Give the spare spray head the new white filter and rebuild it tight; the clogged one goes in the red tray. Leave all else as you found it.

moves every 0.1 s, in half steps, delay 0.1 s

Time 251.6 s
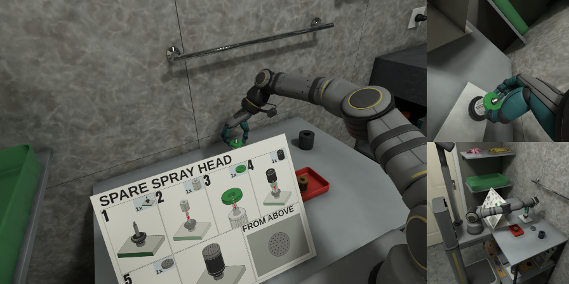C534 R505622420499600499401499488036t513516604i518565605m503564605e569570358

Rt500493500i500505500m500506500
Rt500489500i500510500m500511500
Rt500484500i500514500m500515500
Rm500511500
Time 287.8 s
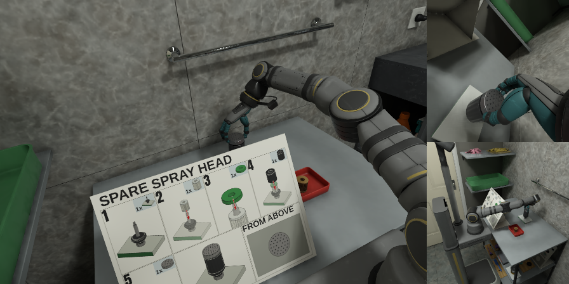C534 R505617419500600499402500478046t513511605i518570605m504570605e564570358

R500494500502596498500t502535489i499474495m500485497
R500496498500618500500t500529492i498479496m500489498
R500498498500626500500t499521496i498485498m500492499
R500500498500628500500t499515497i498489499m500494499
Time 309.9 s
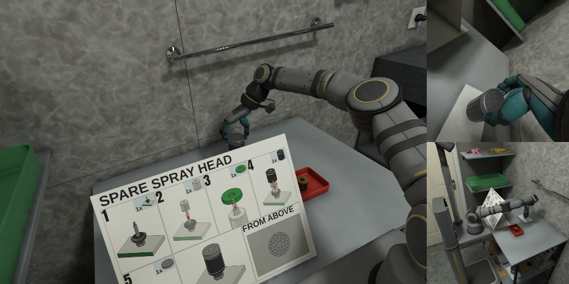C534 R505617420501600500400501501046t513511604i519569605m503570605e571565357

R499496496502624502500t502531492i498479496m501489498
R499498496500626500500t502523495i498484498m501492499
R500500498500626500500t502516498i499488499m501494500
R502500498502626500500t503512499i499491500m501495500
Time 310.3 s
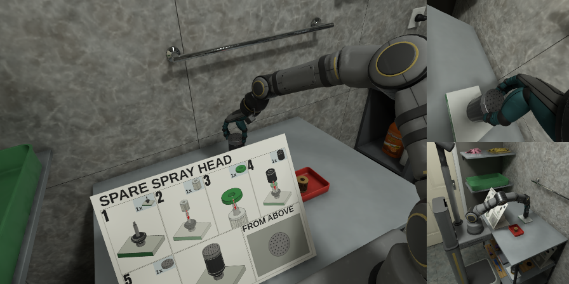C534 R505618419501600499427502568046t511511604i519569605m503570605e573545348

R502498500502626500500t503509500i499493500m500496500e362456424
R502496502502626500500t502506500i498494500
R500496502502626500500t501508499i498491499m500495499
R500496502502626498500t501516497i498486498m501493498
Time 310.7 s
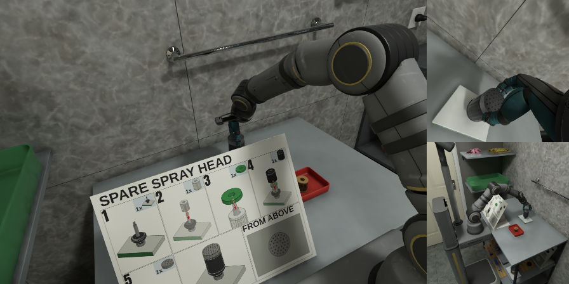C534 R505617419499600498492502600048t514510605i518571606m503570606e551535336

R500496500503622496500t501527494i499479497m501490498
R500496500503606496500t502535490i499476495m500488497
R500496498503582496500t502533491i499478496m500490498
R500494498502548498500t502530493i499481496m500491498
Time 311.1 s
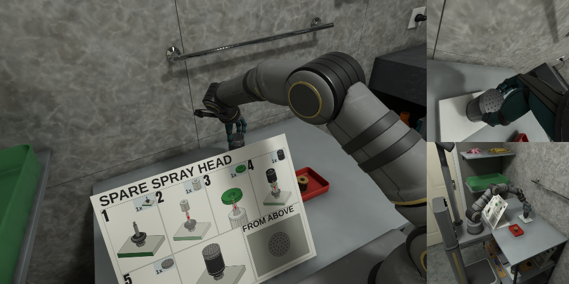C534 R505618420499600499558501581046t513510604i518569605m503569605e536544335

Rt501525495i499484497m501493499
Rt500518497i499487498m501495499
Rt500514498i499490499m501496499
R502496498500500498500t500510499i499492500m501497500
Rt500508500i499494500m501497500
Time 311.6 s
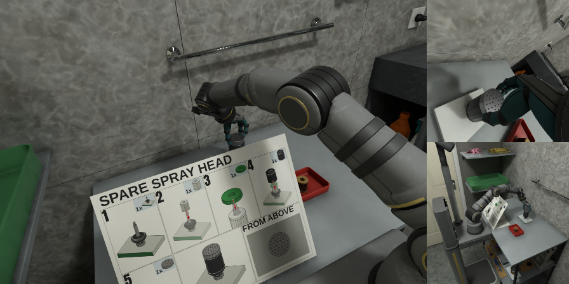C534 R505618420500600500569501572047t513510604i519570605m503570605e532549337

Rt500509499i498492499
Ri499492499
Rt500503500i500497500m500499500
R502496500500498500500t500499500i501501500m500501500
Rt500499500i501501500m500502500
R500498500500496500500t500498500i500502500m500502500
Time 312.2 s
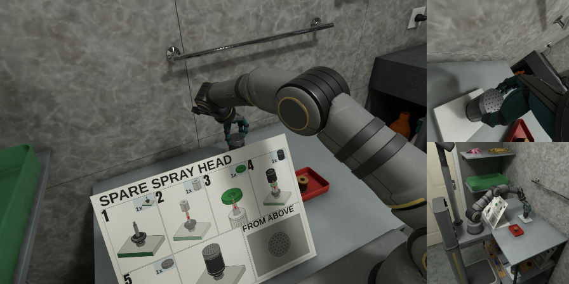C534 R505617420500600499569500572050t513508605i519572605m504571606e532550337

R500498498500484500500t500498500i500502500m500503500
R500500498500466500500t500493500i500506500m500505500
R502500500500434500500t499493500i499506500m500506500
R504500501500404500500t499495500i499504500m500503500
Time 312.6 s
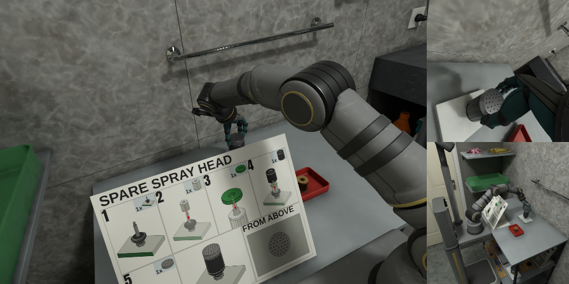C534 R505617419500600499560500580059t513504605i519576606m504575606e533547336

R504498499500384502500i499500500
R505498497500378502500
R502500498500376502500t500501500
R502502500500376502500t500501500
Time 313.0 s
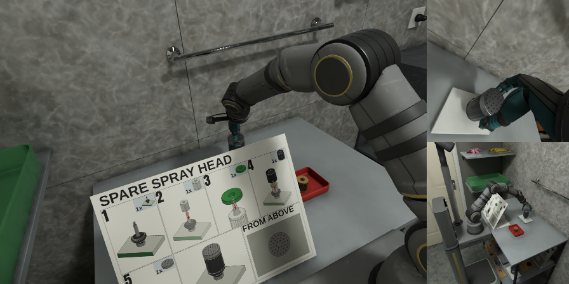C534 R505618419501600499497501600064t513501605i518578605m504577606e544536333

R502500502500374502500e651532574
R504496503500374502500
R503490505501374504500
R505488507499376506500
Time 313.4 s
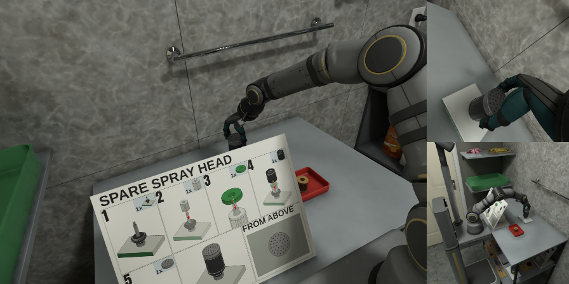C534 R505619419503600499429503571063t513501605i518577605m504577606e566539344

R505490507499376506500
R505496505497378504500
R506500503497396504500
R504504499497418504500
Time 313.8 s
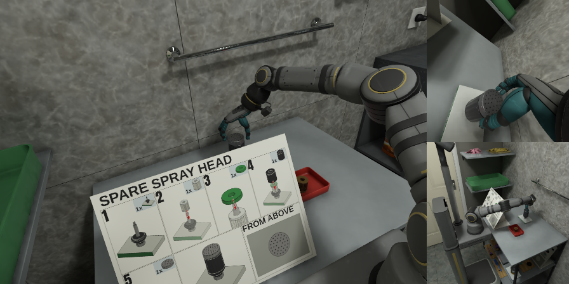C534 R505617420501600501400501505063t513501605i518577606m504577606e575559355

R503502496498452502500
hold
hold
hold
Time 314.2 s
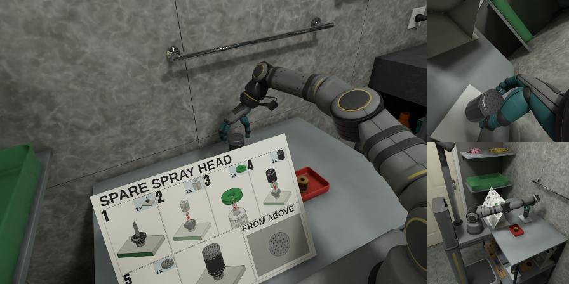C534 R505617420500600500403500476063t513501605i518577606m504577606e564570358

hold
R502502500t500502500i500498500m500498500
R502502500500498500500t500508500i500492500m500492500
Rt500503500i500498500m500499499
Rt501518499i500489500m500494499
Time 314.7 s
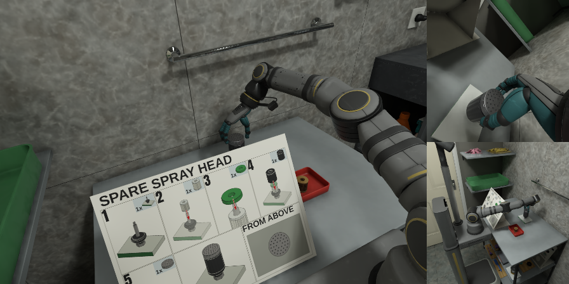C534 R505618419500600500403500476055t513505605i518573606m504573606e564570358

Rt500502500i500497500m500500499
R502498500500502500500t500503500i500501500
R500498500500516500500t500513498i499491499m500495499
R500498500500534500500t502531493i499479497m500489499
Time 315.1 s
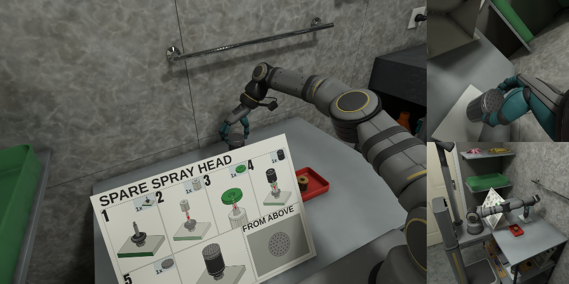C534 R505618420500600500403500476050t513509605i518572606m504573605e563571358

R500498500500566500500t504542485i499470493m500484497
R500496500500596500500t504540486i499473494
R500496498500616500500t503538487m500485497e555392456
R500498498500624500500t501532491i499478496m500488498
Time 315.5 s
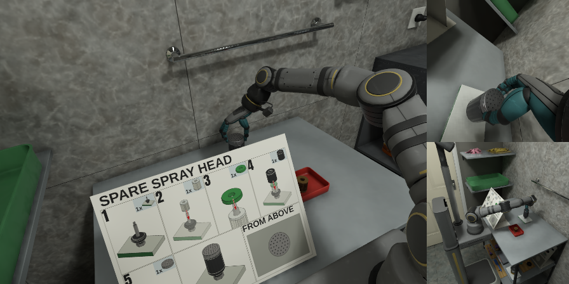C534 R505618420501600500402501518045t514512605i518569605m504570605e575561356

R498500498500624500500t500524494i500483497m500490499
R500502498500624500500t499517497i500488499m500493500
R500500498500624500500t500512498i500491499m500494500
R502498500500626500500t501509499i500493500m500495500
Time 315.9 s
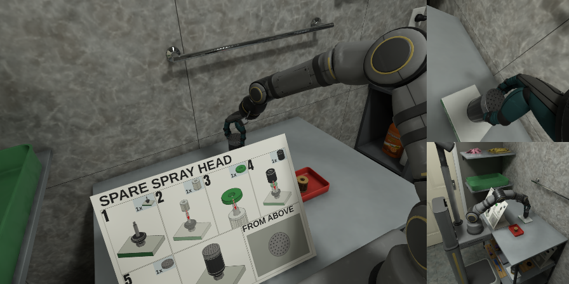C534 R505618419500600499439501579046t512512604i518570605m503571605e569541345

R502496502500626498500t501506500i500494500m500495500
R502496502500626498500t500507499i500492499m500494499
R500496502501626496500t500514498i499489499m500492499e403544485
R500498502501622496500t500523495i499484498m500490498
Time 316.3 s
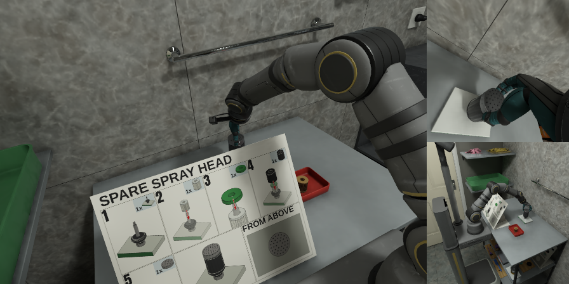C534 R505618420499600499510501600048t514510605i518570605m504571605e546536334

R500496500501606496500t501529493i499481497m500489498
R500496498500582498500i499483497m500490498
R502496498500548498500t500526495i499484498m500491499
R502496498t500523495i499486498
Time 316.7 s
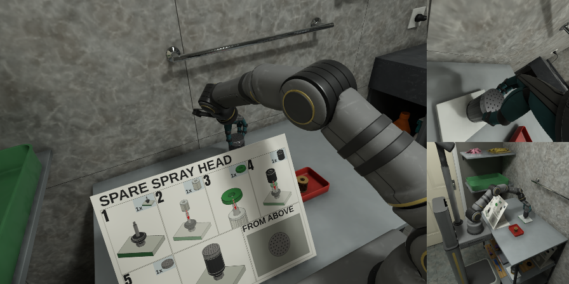C534 R505618420500600500565500576046t514511604i518569605m504570605e534547336

Rt500519497i499488499m500493499
Rt500515498i499491499m500494499
Rt499512499i500493500m500495499
Rt499508499i500495499m500497499
Rt500503500i500498500m500499500
R502496498t500501500i499500500m500501500
Rt500499500i500501500m500501500
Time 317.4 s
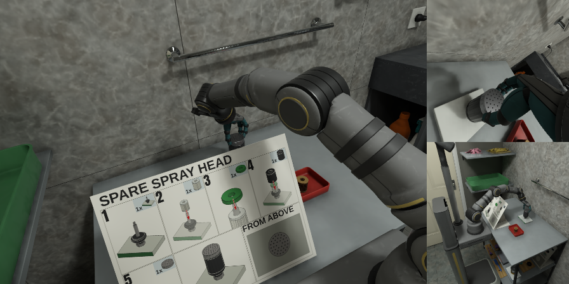C534 R505618420500600500569500573048t513510605i518570605m504571605e532550337

R502496498500496500500t500499500i500501500m500502500
R502498498500484500500t500498500i500502500m500502500
R500498500500466500500t500494500i500505500m500505500
R502498500500434502500t499491500i499508500m500506500
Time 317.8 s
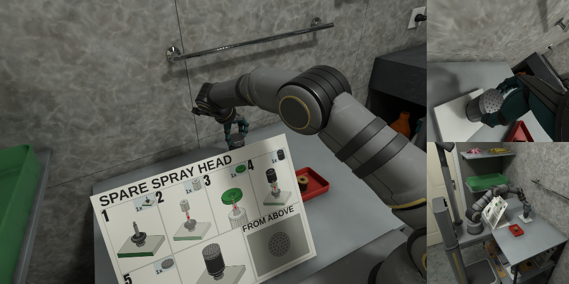C534 R505618420501600500566500575052t514508605i518572605m504573606e533549336

R502498500500404502500t499494500i500506500m500503500
R504498499500384502500i500501500
R503500496500376502500
R502502498500376502500t500501500
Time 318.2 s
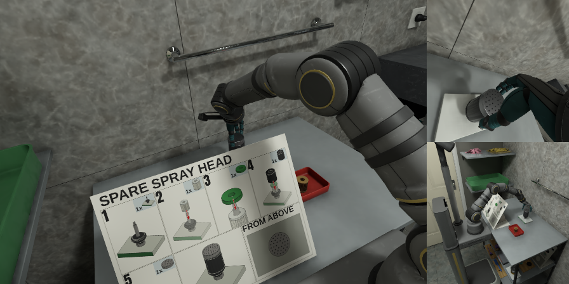C534 R505618420500600499523501597065t513501605i518579605m504577606e540539333

R502500498500376502500
R502498500500376502500
R502496502500376502500
R503492507501376504500e634604585
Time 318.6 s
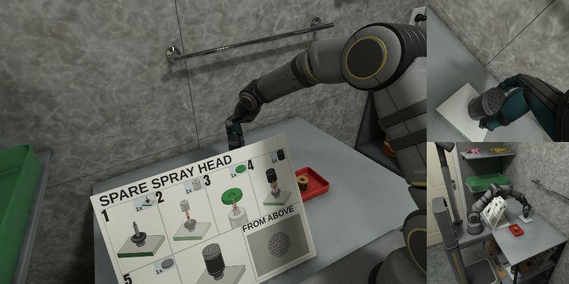C534 R505619419502600499451502587063t513501605i518577605m504577606e560537340

R505490507501374506500e595626578
R507490507499376506500
R505494505497378504500
R504500503497396504500
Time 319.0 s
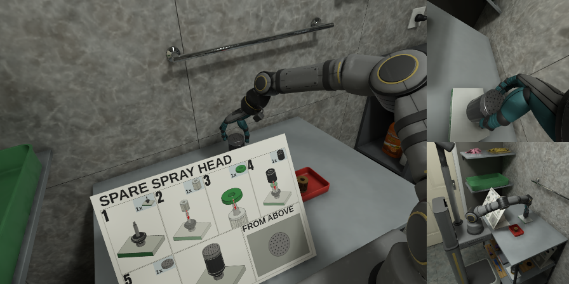C534 R505617419502600501405501531063t513501605i518577605m504577606e577555353

R502504498497418504500
R503504496498452502500
hold
hold
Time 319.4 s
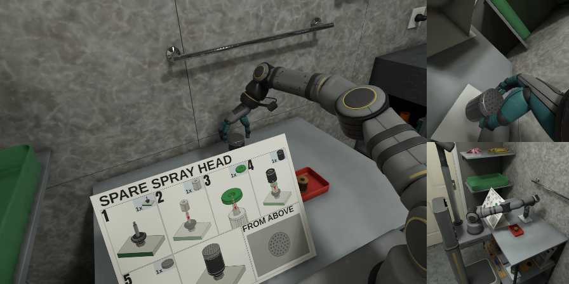C534 R505617420500600500402500478063t513501605i518577605m504577606e565570358

hold
hold
R502498500500500500500t500501500i500497500m500497500
Rt500507500i500492500m500492500
Rt500502500i500499500m500500499
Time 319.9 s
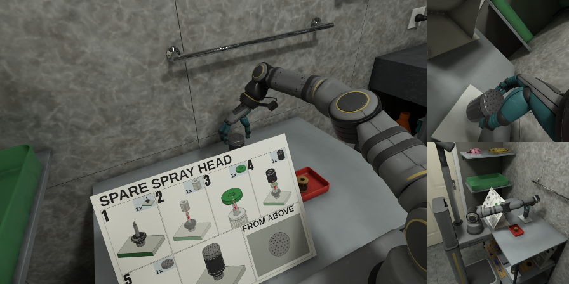C534 R505618420500600500403500476061t513502605i518576605m504576606e563571358

Rt500512500i499493500m500497499
Rt501525497i499484499m500493499
R502498500500502500500t503541489i499472495m500485498
R502498500500514500500t503539487i499471494m500485497
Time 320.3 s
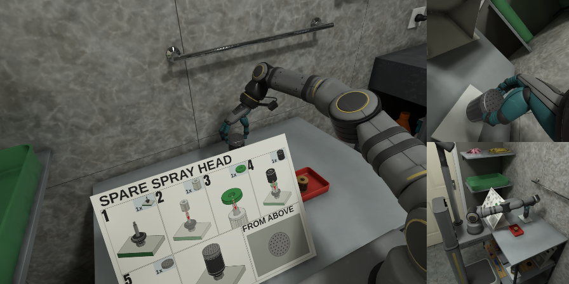C534 R505618420500600500403500476048t513511605i518572606m504572605e563571358

R502496500500534500500t504541484i499467491m500482496
R500496500500568500500t503538486i499469492m500484496
R500496500500598498500t502532490i500474495m500486497
R500496498500618498500t500525494i500480497m500490498
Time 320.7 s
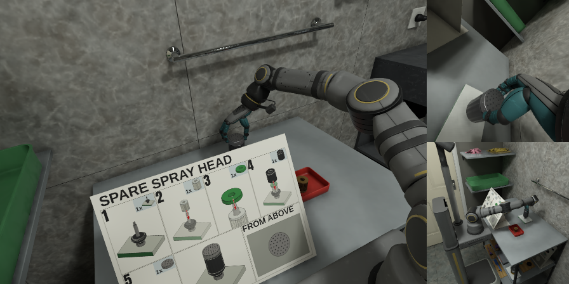C534 R505618420500600499400500501045t514512605i517570605m503569605e571566357

R500498498500626498500t499517497i500486499m500494499
R500500498500628500500t499512498i500489499m500496499
R502500498502626500500t500509499i500492500m500497500
R504498501502612500500t501506500i500493500m500497500
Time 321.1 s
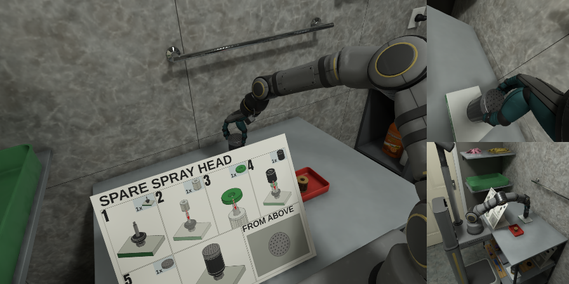C534 R505618419501600499427501568047t512510604i518571605m503570605e573545348

R504494501502592500500t502507500e394456438
R504494501500570500500t502513499i499488499m500494499
R504496501500552498500t502522496i499482498m500491499
R502496500500530498500t502531491i499475495m500487497
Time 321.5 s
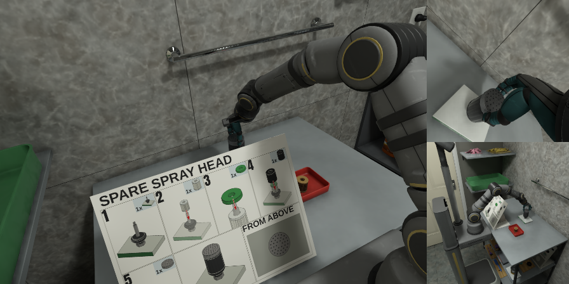C534 R505618419499600499472500596047t513511605i518571605m504570605e555535337

Rt502531492i499476496
R502494500500504498500t501528493i499477496m500489498
Rt501525494i499481497m500490498
Rt500520496i499484498m500492499
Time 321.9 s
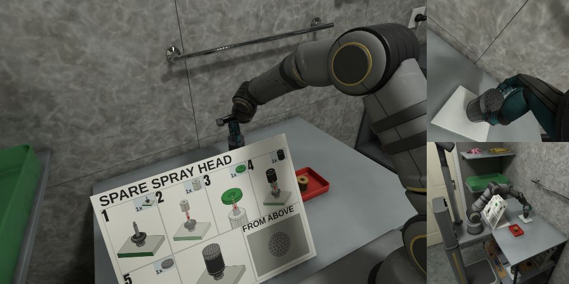C534 R505618419499600500481500598046t513511605i518570605m503569605e551535335

R502494498500502498500t500513498i499489499m500495499
R502494498500516500500t500509499i499491499m500496499
R502496498500534500500t500507499i499492499
R502496500500550500500
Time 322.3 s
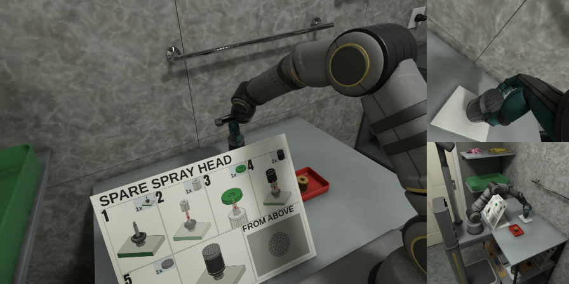C534 R505618419500600500486500599047t513510605i518571605m504570605e550535335

R502496500500560498500t500513499i500489499m500495499
R502494500500564498500t500520497i499484499m500492499
R502494498500564498500t501525495i499482497m500491498
R502494498500564500500
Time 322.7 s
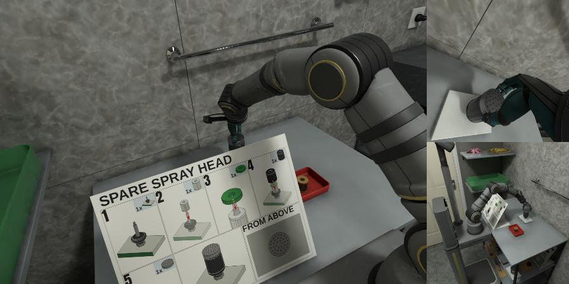C534 R505618420500600500521500598047t513510604i518570605m504569605e542538333

R502496498500562500500i499483497
R502494498500558500500t501522496i499484498
R502494498500550500500t501520497i499485499m500493499
R502494498498540500500t502518498i499487499
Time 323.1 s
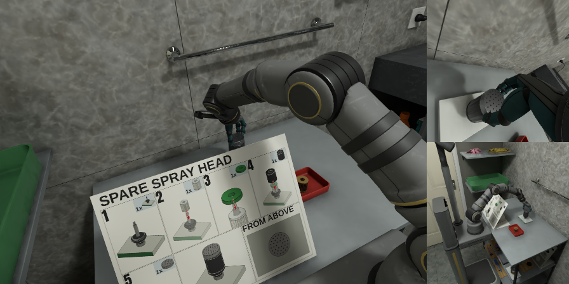C534 R505618420500600500554500584046t512510604i518569605m504569605e535544334

R502494498498532500500t503516498i499488499m500494499
Rt504514499i499489499
R505496497500510500500t504515498
Rt505518498i499488499
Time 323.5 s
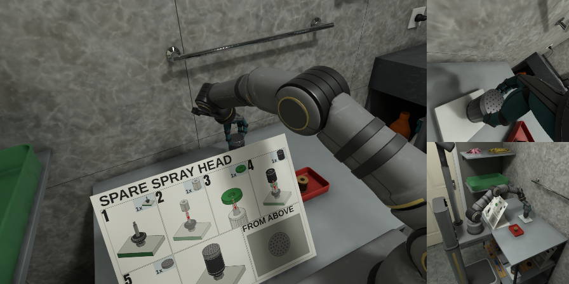C534 R505618420500600500568500573047t511510605i518569606m504569605e532549337

Rt505521496i498486498m500492498
R502496498t505523496i498485498
Rt505523496
Rt505521497
Rt504516498i499489499m499494499
R502496498500498500500t501505500i500496500m500498500
Rt500499500i500501500m500501500
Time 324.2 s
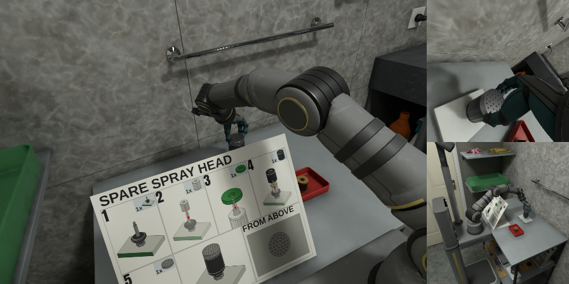C534 R505618420500600500568500573047t511510605i518569606m504569605e532549336

R502496498500498500500t500499500i500501500m500501500
R502496498t500499500i499502500m500502500
Rt500498500i500502500m500502500
R502494500t500494500i499505500m500506500
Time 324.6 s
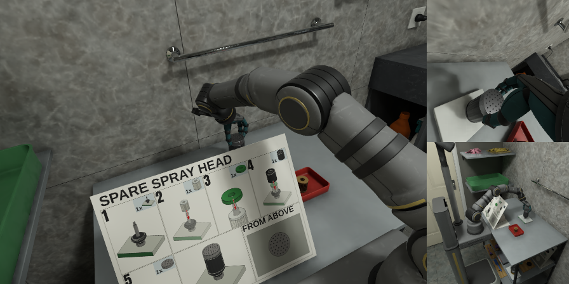C534 R505618420500600500567500574051t511508605i519571606m504571605e532549336

R502478500t501488500i499512500m500511500
R502456498502500502500t502485499i499514499m500515500
R505434493513502509500t502487498i500512498m499513500
R509420487524506515500
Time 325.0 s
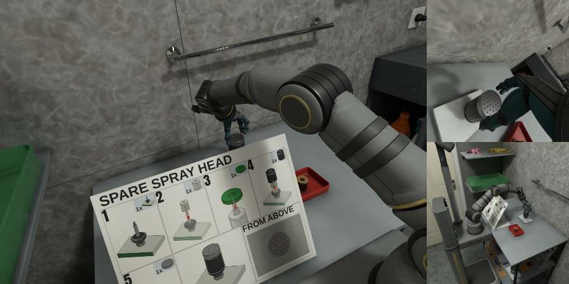C534 R505614420500600500567500574073t512497605i518583606m504582606e533548336

R512412480535508521500i500503499
R515410474539510522500
R516412471537510521500
R516418471535510521500
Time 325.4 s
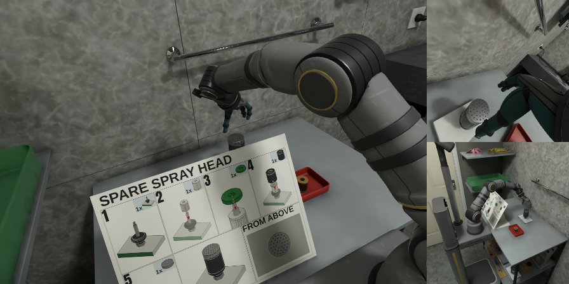C534 R506600417490598518570494571081t513490603i518589604m503589606e537535326

R515432476527508518500
R511450484522506512500
R508472491
hold
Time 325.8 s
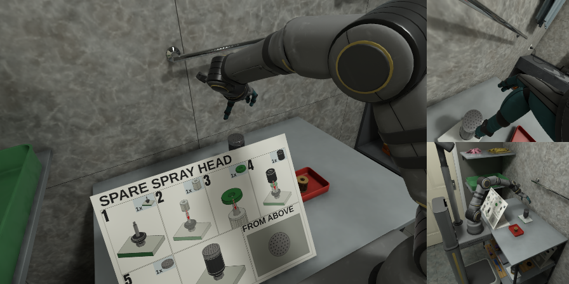C534 R508587413481591537575490566081t513489603i518589604m503589606e543526316

hold
hold
hold
hold
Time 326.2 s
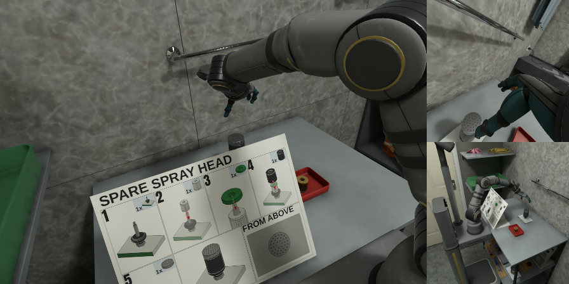C534 R508586413480590539575489565081t513489603i518589604m503589606e543526315

hold
hold
hold
hold
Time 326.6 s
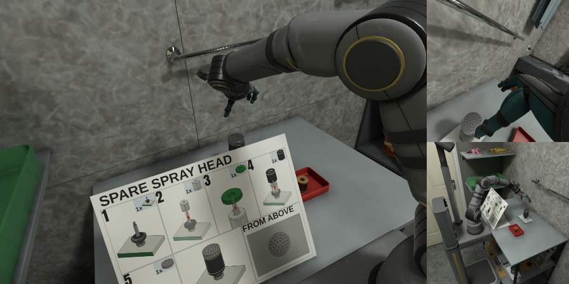C534 R508586413480590539575489565081t513489603i518589604m503589606e543526315

hold
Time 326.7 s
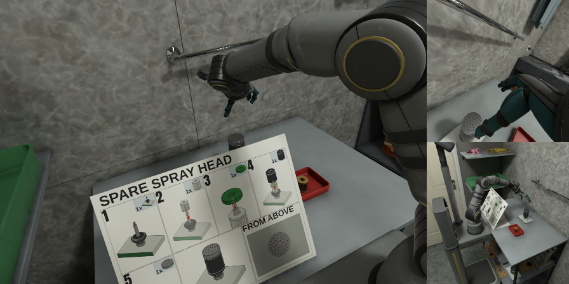C534 R508586413480590539575489565081t513489603i518589604m503589606e543526315

hold
hold
hold
hold
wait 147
done
